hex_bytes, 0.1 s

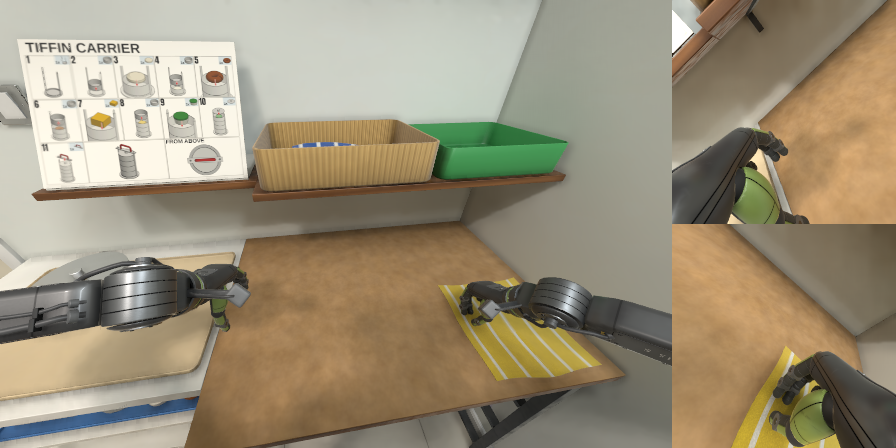R 343 512 336, 1 100 1, -13 -1 99, 14, tips 15 32 124, 24 62 126, 6 61 125, -10 40 66, -22 39 59. L -216 405 293, -1 100 9, 0 9 -100, 76, tips 15 -1 124, 24 -92 125, 7 -92 125, -10 -40 66, -22 -39 59. Base. Head -9 34. Camera 1313, 0 57 82, 100 0 0

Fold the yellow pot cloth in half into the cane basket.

800800800800800800DA18008008008008008008008008008008008008008008008007F880180080080035A800800800800800800800800800800800800800800800800800800800800
